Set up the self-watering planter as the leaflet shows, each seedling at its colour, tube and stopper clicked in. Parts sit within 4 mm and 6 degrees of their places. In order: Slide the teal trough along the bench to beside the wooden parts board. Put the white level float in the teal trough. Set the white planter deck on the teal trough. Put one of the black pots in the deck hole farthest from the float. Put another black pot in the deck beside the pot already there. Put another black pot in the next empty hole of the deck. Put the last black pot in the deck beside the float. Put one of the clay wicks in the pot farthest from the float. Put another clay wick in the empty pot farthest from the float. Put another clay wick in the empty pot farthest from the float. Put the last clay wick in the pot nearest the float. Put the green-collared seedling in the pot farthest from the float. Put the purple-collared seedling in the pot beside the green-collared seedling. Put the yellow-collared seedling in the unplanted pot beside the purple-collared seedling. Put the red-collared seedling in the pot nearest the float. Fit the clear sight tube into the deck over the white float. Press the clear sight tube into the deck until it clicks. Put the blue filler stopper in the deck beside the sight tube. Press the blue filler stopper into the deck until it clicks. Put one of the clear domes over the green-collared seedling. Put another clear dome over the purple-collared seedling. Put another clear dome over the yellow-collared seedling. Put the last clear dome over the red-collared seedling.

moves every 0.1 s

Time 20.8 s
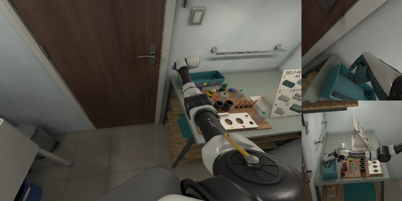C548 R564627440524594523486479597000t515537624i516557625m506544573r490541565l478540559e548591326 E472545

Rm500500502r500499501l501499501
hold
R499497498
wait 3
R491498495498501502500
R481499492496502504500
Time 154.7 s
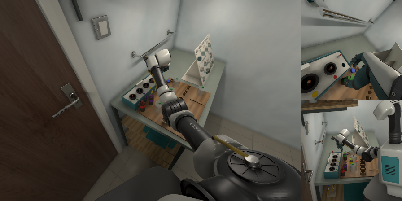C548 R519623426501600506520494598050t515514625i523578625m506579625r490540566l479539560e526597323 E472545

R521498494498517500500t500502500i500499500m500499500r500501500l500501500
R517498495499514500500t500511498i500495499m500495499r500500499l500500499
R512497497499510500500t499496500i500503500m500502500r500500501l500500501
R507498497499506500500
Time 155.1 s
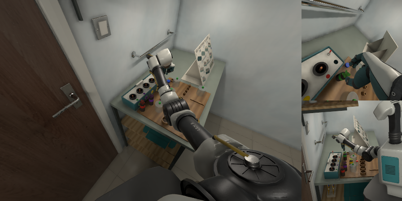C548 R526623425501600503539496592038t515522624i523575625m506575625r490540565l479539559e527596323 E472545

R503497498500503500500m500503501
hold
hold
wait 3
R499508498
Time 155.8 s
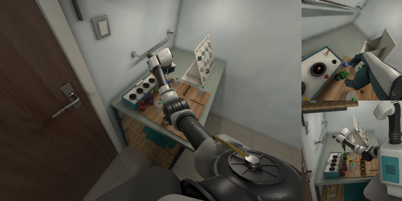C548 R527623425501600503542496591047t515516624i523578625m506578626r490540566l479539560e527596323 E472545

R498518498
R499527498
R499526499
R500525498
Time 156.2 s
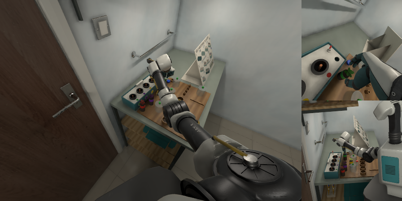C548 R527632425501600503542497591047t515516624i523578625m506578626r490540566l479539560e527598322 E472545

R499521498
R499512498
hold
hold
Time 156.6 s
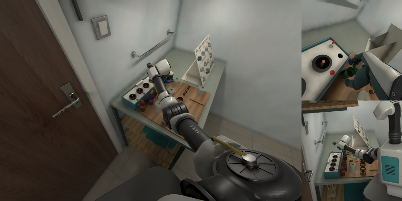C548 R527638425501600503542496591047t515516624i523578625m506578626r490540566l479539560e527600321 E472545

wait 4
R501498499t500506500i500495500m500495500
hold
Ri500495500m500495500
R500498498t500504500i500495500m500495500
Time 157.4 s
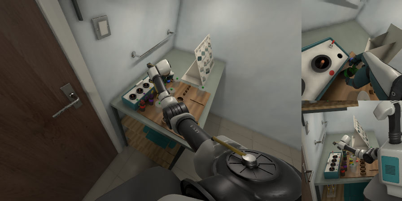C548 R527638425501600503542497591037t515521624i523573625m506573626r490540566l479539560e527600321 E472545

Rt500504500i500495500m500495500
Ri500495500m500495500
Rt500504500i500495500m500495500
R499497498t500499500i500495500m500494500
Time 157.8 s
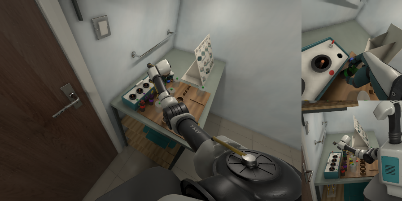C548 R527638425501600503542496591029t515524624i523568626m506567626r490540566l479539560e527600321 E472545

R499488498t500501500i500499500m500499500
R499477498t501507498i500498499m500498498r500500499l500500499
R499460499t501514497i500497499m500497498r500500497l501500497
R498450497500498500500t501515497i499495499m500495498
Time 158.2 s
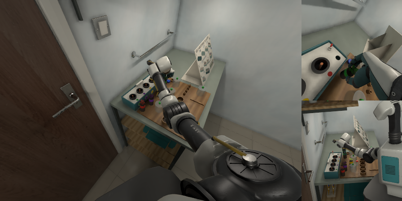C548 R527631424501600503542496591027t515525624i524567625m506566625r490540565l479539559e527599322 E472545

R492450492500495500500t501513497i499494498r500500497l501501497
R484459486500491500500i499492498m500493498r500500497l501500497
R476474480500486500500l501500498
R470485476500482500500r500500497l500500498
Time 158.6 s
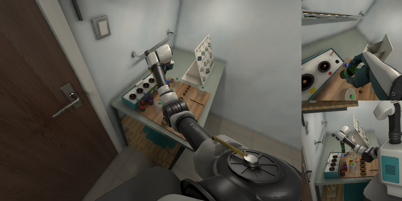C548 R522615420501600504531496595026t515526624i524567625m506566625r490540561l479539555e527598322 E472545

R468495474499481500500
R468497474500480500500i499493498r500501497l500500498
R467498474500480500500
R468498474500480500500r500501497l500501498
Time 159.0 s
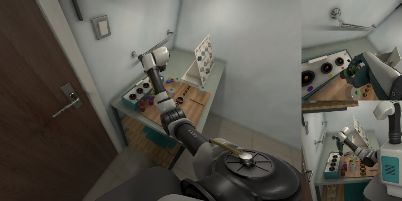C548 R509614410500600504505496600026t515525624i524567625m506566625r490541558l479540553e525605316 E472545

R468498475499481500500
R471498477500483500500
R477499481500487500500r500501499l500501499
R484498487500491500500
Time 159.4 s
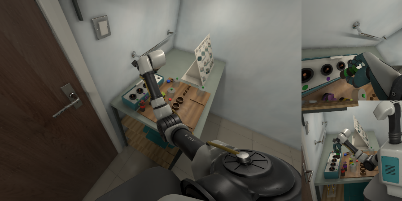C548 R498614402500600504482496598026t515525624i524566625m506566625r490541557l478541552e521609312 E472545

R492498493500495500500
R497498497
hold
hold
hold
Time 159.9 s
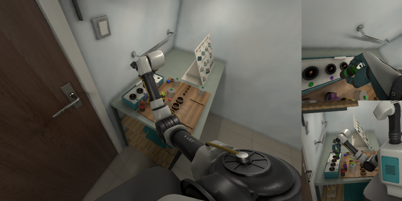C548 R496614400500600504477496597026t515525624i524566625m506566625r490542556l478541551e520610311 E472545

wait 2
B500504500
B498516500
R498498498500500500500 B497531501
R495496495 B495544501
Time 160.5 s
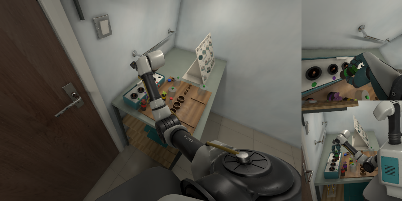C548 R495615399499600503478497597026t515525624i524566625m506566625r490542556l478541551e517610309 E472545

B495551501
B495549501
B496540501
B497525501
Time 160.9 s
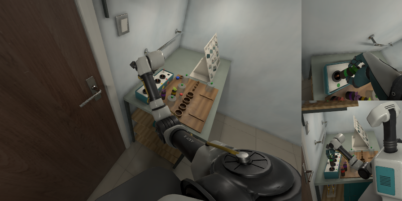C547 R497614401500600504477496597026t515525624i524566625m506566625r490542556l478541551e522610312 E472545

hold
hold
hold
hold
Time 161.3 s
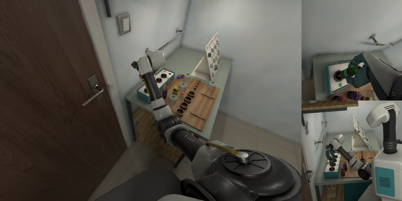C548 R496615401499600503478497597026t515525624i524566625m506566625r490542556l478541551e520610311 E472545

hold
hold
hold
hold
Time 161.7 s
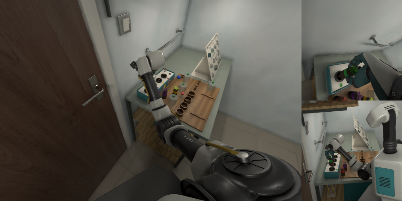C547 R496614400499600504477496597026t515525624i524566625m506566625r490542556l478541551e521610311 E472545

hold
hold
hold
hold
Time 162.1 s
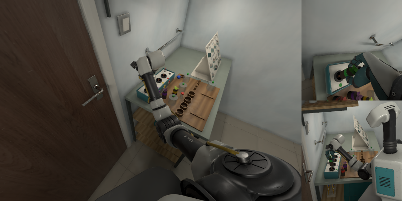C548 R496614400499600504477496597026t515525624i524566625m506566625r490542556l478541551e520610311 E472545

hold
hold
R499502500499500500500
R499506501
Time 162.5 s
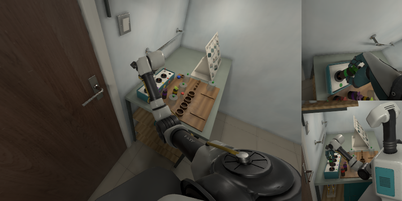C548 R496615401499600503477497597026t515525624i524566625m506566625r490542556l478541551e520610311 E472545

R499510500499500500500
R499513499
R500516498
R500518499
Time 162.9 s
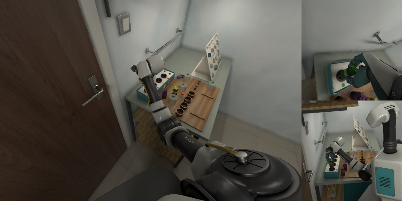C548 R496621401499600502477498597026t515525624i524566625m506566625r490542556l478541551e521611310 E472545

R500521499
R499524499
R499525498
R499521498
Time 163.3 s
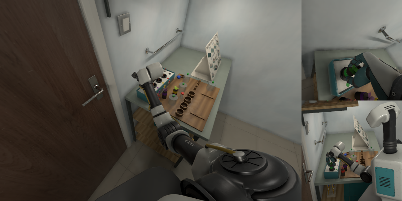C548 R496631401499600502477498597026t515525624i524566625m506566625r490542556l478541551e522615306 E472545

R500511499
hold
R500498499
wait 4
R499499499t501507499i499497499m500497499
Rt500499500i500499500m500499500
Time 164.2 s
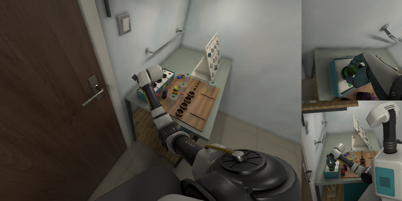C548 R496634401499600502477498597027t515525624i524567625m506566625r490542556l478541551e523616305 E472545

Rt500498500i500502500m500502500
R500497498t500496500i500504500m500504500
R500490498t500491500i500511500m500513500r500499502l500499501
R500480499t500492500m500511500r500497503l501497503
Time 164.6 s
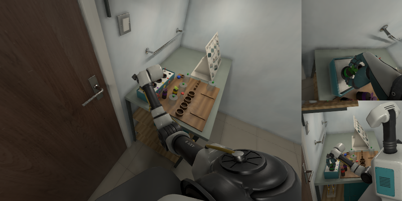C548 R496632401499600502477498597041t515518624i524574625m506574626r490541557l478541552e523615305 E472545

R501466499t500495500i500506500m500507500r500499506l501498505
R503457499t500499500r500499504l500499503
R511457498501502500500r500499503l500500502
R522464496501503500500r500500502l500500502
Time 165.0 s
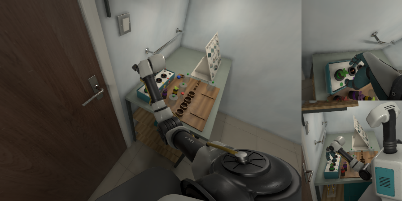C548 R499617401499600503479497598048t515515624i524578625m506578626r491539562l478539556e523611310 E472545

R536477495500505500500r500500502
R546487494500506500500r500500502
R550497494500506500500r500500502l501500502
R548502494500506500500
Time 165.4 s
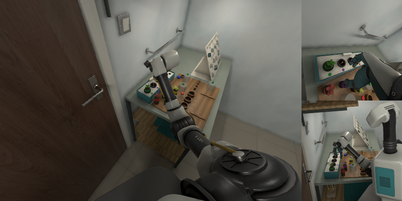C548 R516613399499600503486497599048t515515624i524578625m506578626r491539565l479539558e537612312 E472545

R539511495500505500500
R526519496500504500500r500501501l500500501
R514522497
R505519498
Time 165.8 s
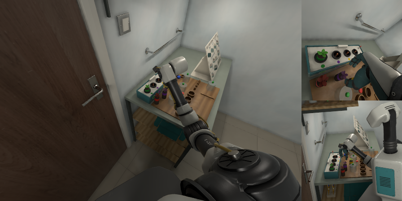C548 R526621398499600503491497600048t515515624i524578625m506578626r491540566l479539559e550614308 E472545

R501510498
R499504498
hold
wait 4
R500507499501500500500
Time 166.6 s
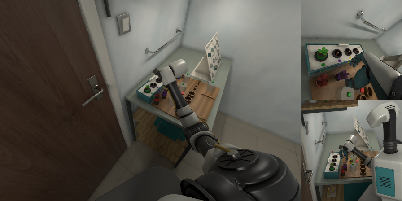C548 R526623398499600503491497600048t515515624i524578625m506578626r491540566l479539559e551615306 E472545

R501517499
R501526499
R500526499
R499525499
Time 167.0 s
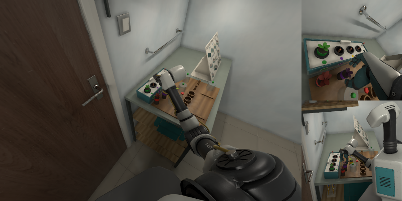C548 R526632398499600504491496600048t515515624i524578625m506578626r491540566l479539559e551618303 E472545

R499521498
R499512498
hold
hold
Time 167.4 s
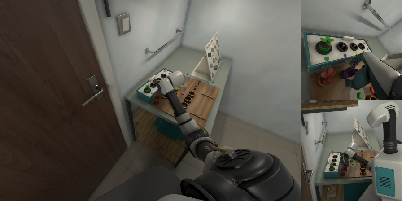C548 R526638398499600504491496600048t515515624i524578625m506578626r491540566l479539559e551620301 E472545

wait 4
R500498499t500505500i500495500m500494500
R500499499
Rt500505500i500495500m500494500
Rt500504500i500495500m500494500
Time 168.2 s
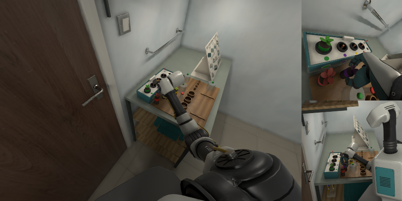C548 R526638398499600504491496600037t515520624i524572625m506572626r491540566l479539559e551620301 E472545

R499498499t500504500i500495500m500494500
Rt500504500i500495500m500494500
Rt500504500i500495500m500494500
R500496499t500499500i500495500m500499500
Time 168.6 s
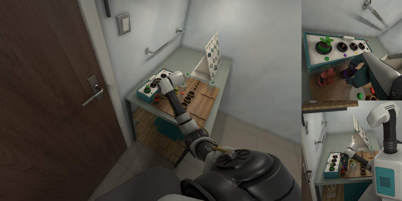C548 R526638398499600504491496600029t515523625i524567626m506566626r491540566l479539559e551620301 E472545

R500489499i500495500m500500499
R500479499t500506499i500499500m500496499
R499466499t501513498i499498499m500494498r499500497l500501498
R498456499t501511498i499500499m500496499l501500497
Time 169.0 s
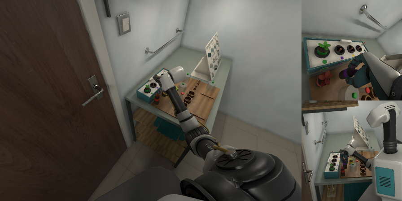C548 R526630398499600504491496600027t515523625i524566626m507565626r490540565l479539558e551618303 E472545

R493453503500502499500t501510498i499497499m500495498r500500497l501500497
R487457509500505499500t501510498i500496499r500500497l501500498
R477470519500509500500m499494498l501500498
R469481526500512500500t500510498r500500497l500500498
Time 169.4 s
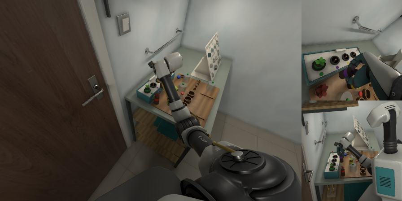C548 R520616404500600504499496600027t516524624i524566625m506565626r490540561l479539555e541612311 E472545

R464492529499513500500t500511498i499495499m500493498r500500497l500500498
R464495529500513499500t500512497i499494498m500493497l500500498
R471498522501510499500t500513497m500492497r500501497l500501498
R480498515501507499500l500501498
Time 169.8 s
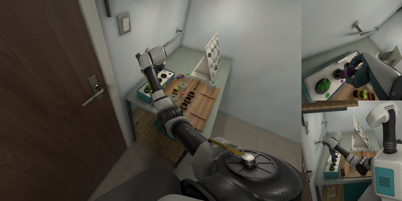C548 R508614414501600503514497599026t515524624i524565625m506565625r490541558l479540553e522603318 E472545

R490498507t500514497
hold
Rr499501499l500501499
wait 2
Ri499495499r500502499l500501500
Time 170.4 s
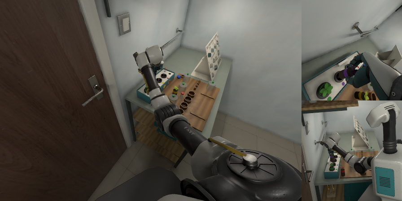C548 R506614415502600503516496599026t515524624i524565625m506565625r490542556l478541551e519600319 E472545

hold
hold
R500502499500500496500
R500505499500500493500
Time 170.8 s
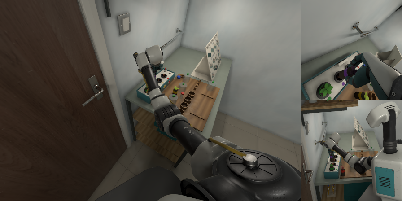C548 R506615415503600503516496599026t515524624i524566625m506565625r490543556l478542551e518600319 E472545

R499510499500500494500
R499512498
R500516498
R500518498
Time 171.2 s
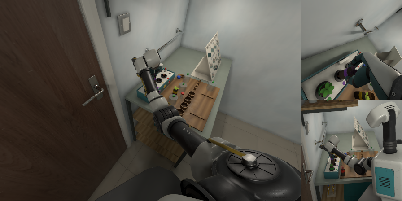C548 R506620415508600503516495599026t515524624i524566625m506565625r490543556l478542551e517602317 E472545

R500522499
R499525499
R499524499
R500521498
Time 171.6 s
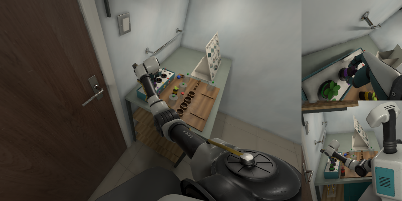C548 R506630415508600503516496599026t515524624i524566625m506565625r490543556l478542551e518605315 E472545

R500511498
R500503499
hold
hold
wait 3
